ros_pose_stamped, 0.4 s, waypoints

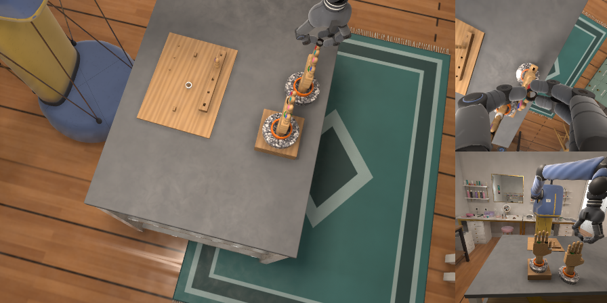R 1028 -95 1077, 1 0 -100, 95 32 1, 9, tips 0 -19 158, 15 8 158, -15 18 160. Base. Camera 883 -809 2147, -5 29 -96, 98 20 1
pose: {position: {x: 1.0277, y: -0.0955, z: 1.0773}, orientation: {x: 0.583, y: 0.812, z: 0.005, w: 0.003}}
gripper: {position: 0.0093}
thumb: {thumb_x: 0.0000, thumb_y: -0.0190, thumb_z: 0.1579}
index: {index_x: 0.0152, index_y: 0.0075, index_z: 0.1585}
middle: {middle_x: -0.0152, middle_y: 0.0181, middle_z: 0.1603}
base: {forward: 0.0000, left: 0.0000, turn_left: 0.000}

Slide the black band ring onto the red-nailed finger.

pose: {position: {x: 1.0276, y: -0.0967, z: 1.0665}, orientation: {x: 0.583, y: 0.812, z: 0.005, w: 0.003}}
gripper: {position: 0.0000}
thumb: {thumb_x: 0.0000, thumb_y: -0.0165, thumb_z: 0.1574}
index: {index_x: 0.0152, index_y: 0.0081, index_z: 0.1585}
middle: {middle_x: -0.0152, middle_y: 0.0145, middle_z: 0.1588}
base: {forward: 0.0001, left: 0.0000, turn_left: 0.001}
